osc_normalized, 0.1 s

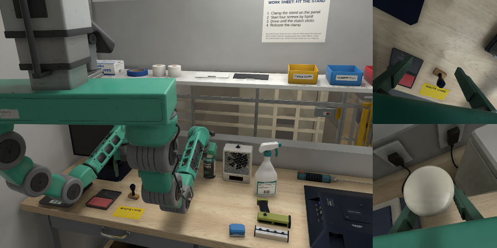R 676 -374 112, 61 -19 -76, -30 -95 0, 65. L 514 19 93, 0 0 -100, 0 -100 0, 104. Base. Camera -754 -416 831, 93 10 -35, 10 -99 -3

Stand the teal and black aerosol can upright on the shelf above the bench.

[-0.021, 0.006, 0.041, 0.000, 0.000, 0.000, 0.03, 0.000, 0.000, 0.000, 0.000, 0.000, 0.000, -1.00, 0.000, 0.000, 0.000]
